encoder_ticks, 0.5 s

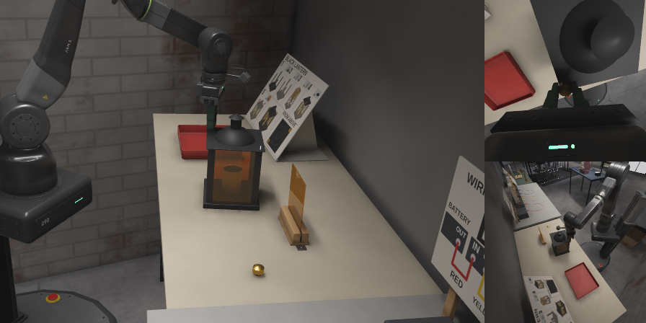R joints -49 32 83 0 65 -145, 429 330 197, 0 0 -100, 26 -97 0, 25. Torso joints 430. Base. Camera 1028 -965 738, -33 85 -42, 92 39 8
1486,2412,2997,2047,2782,393,25,430,0,0,2048

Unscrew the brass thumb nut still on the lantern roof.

1486,2411,2998,2047,2783,152,40,430,0,0,2048
